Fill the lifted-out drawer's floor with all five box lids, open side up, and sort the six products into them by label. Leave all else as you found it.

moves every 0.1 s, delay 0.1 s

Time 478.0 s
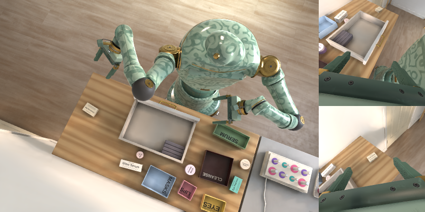C575 R427755365440564453443506582110e485710322 L568772313424565503506501600110e669777302

hold
R500497501e506490504 L500497501e501495501
R501490502e517472512 L500490502e504485504
R501482503e525458518 L501481503499500500500e506475507
R501476504e527456520 L501475502e505470508
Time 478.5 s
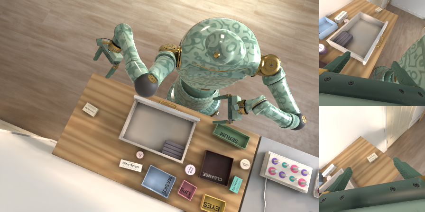C575 R427753364440564453443507582110e488704324 L568770313424565504506501600110e670774302

R501472502500500500500e528458520 L500472501e504468507
R501474500e524464517 L500475500e504471507
R501480500e517471513 L500480500e504476508
R500482500e514473512 L500482500e503479508
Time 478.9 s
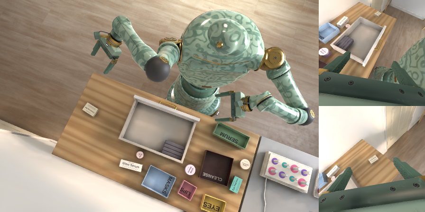C575 R428741365440564452443507582110e499686333 L569758314424565503506502600110e671760305

R500481499501500500500e516472513 L500481499e503478508
R500485500e513472513 L500485499e504480510
R500492499e509479512 L500493500501500500500e504487508
Re505490507 L500499500
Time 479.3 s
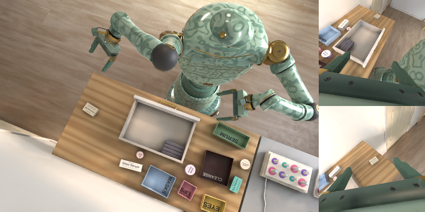C575 R427734365439564453443507582110e505674338 L569751314424565503506502600110e673751309

hold
L500500499
hold
R500499502500500500500
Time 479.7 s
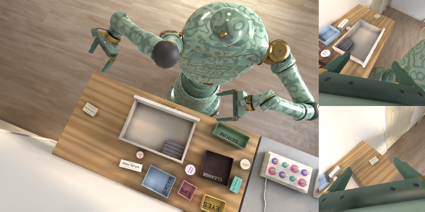C575 R427734364440564453443507582110e507672340 L568752313424565504506501600110e674750310

L500498501
L499497503500501502500
L498495505501503504500e502500502
L497493508501505505500e504499502
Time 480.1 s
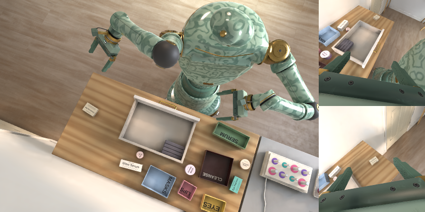C575 R427734365440564453443506582110e507672340 L568751314423564505507501600110e673750310

L496489510502506507500e503500502
L495485512503507510500e504501503
L495481512503508513500e507501505
R501499500 L495476513504508516500e509502506
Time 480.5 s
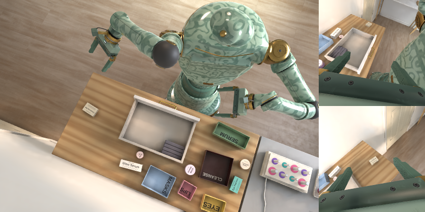C575 R427734365440564453443507582110e507672340 L566746318417553514517500599110e675750311

L495471512505507518500e508502506
L496466510505505521500e508502507
L498461505506503523500e511502509
L501457499507500525500e511502509
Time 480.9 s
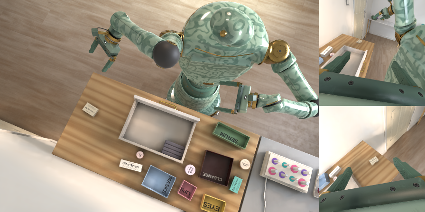C575 R428734364440564453443507582110e507672340 L564735322408531524525499597110e679751314

L504453491509496527500e512503510
L508451481510492527500e511503510
L512452470510488526500e511502511
L517457460512482525500e512502512
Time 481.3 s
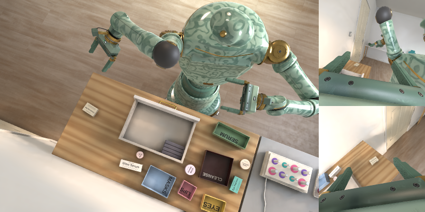C575 R428734364440564453443507582110e507672340 L566715319402492520521497598110e684751318

L522464450513477523500e512502512
L528474440514473519500e512501512
L533487433516470514500e512501513
L538502431518467509500e511500513
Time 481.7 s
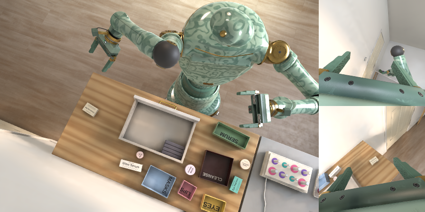C575 R428734364440564453443507582110e507672340 L578699294412458479487479597110e689751323

L543515432519466504500e511499513
L545526438520467498500e510499512
L546534447522470495500e507499510
L546540459523473492500e507498510
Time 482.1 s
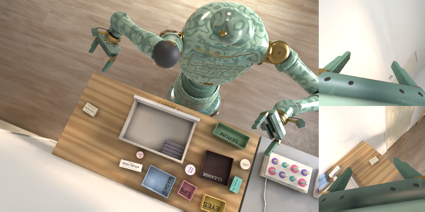C575 R428734364440564453443507582110e507672340 L594705269432465435451456575110e694751328

L544545470523476488500e507498509
L542549479524479485500e507497508
L540551489524483484500e505498507
L538550498524486482500e505498507
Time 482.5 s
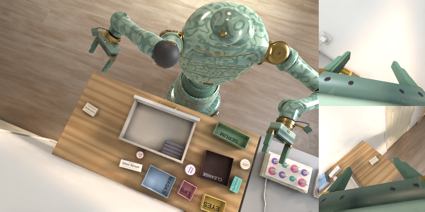C575 R428734365440564453443507582110e507672340 L616727254461507408420448530110e697750333

L534546506522490481500e504497506
L531543512521493481500e504497506
L529539516521496482500e504498506
L525532518519498483500e503498504
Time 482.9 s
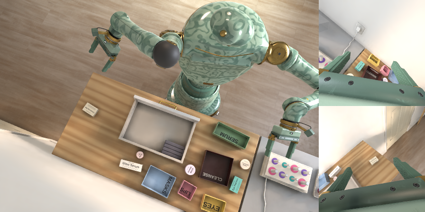C575 R428734365440564453443507582110e507672340 L630747257481545413406467504110e700749336

L522527519517500484500e503498504
L519523519515502486500e502498504
L517517517513502488500e502498503
L514514515511502490500e501498502
